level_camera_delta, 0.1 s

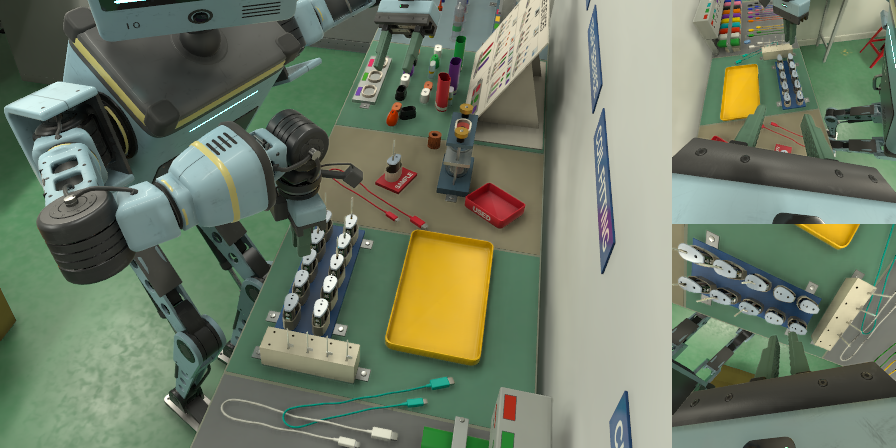R -58 762 785, 0 100 1, 38 1 -93, 14. L 106 627 1131, -29 61 -74, -84 20 50, 50. Base. Camera 1720, 0 67 74, 100 0 0

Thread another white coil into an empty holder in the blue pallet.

R495501462499470500500 L500500500 B500500500
